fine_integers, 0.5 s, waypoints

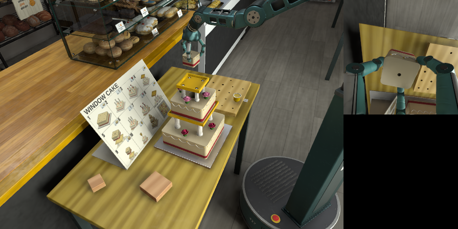R 635 246 133, 0 0 -100, -98 -20 0, 79, tips 0 -47 152, 42 24 153, -41 24 152. Base. Camera -416 917 782, 68 -33 -65, -49 -87 -7
63521,24613,13302,-24338,19836,-19,7871,0,-4680,15222,4202,2426,15262,-4126,2382,15247,0,0,0

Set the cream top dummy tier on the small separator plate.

50729,32474,23876,-24554,19575,59,6380,0,-3402,14971,2361,1360,14876,-2436,1446,14880,2,0,0
